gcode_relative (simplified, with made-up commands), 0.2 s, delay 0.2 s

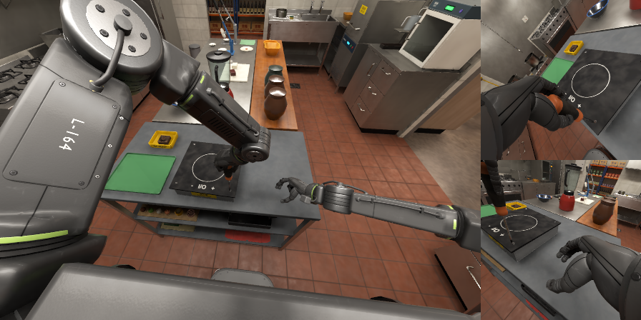R 418 -118 172, -10 51 -85, 98 21 1, 44, tips 13 11 105, 20 68 105, 6 68 105, -8 34 55, -18 33 50. L 451 82 261, 0 0 -100, -31 -95 0, 25, tips 14 -19 104, 21 -56 105, 5 -58 105, -9 -36 47, -18 -35 43. Base. Head 6 52. Camera 130 6 722, 62 6 -78, 10 -99 0

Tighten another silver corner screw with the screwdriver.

T2 G91 G1 X-0.3 Y-0.6 Z4.5 A0.0 B0.0 C0.0 S10.2
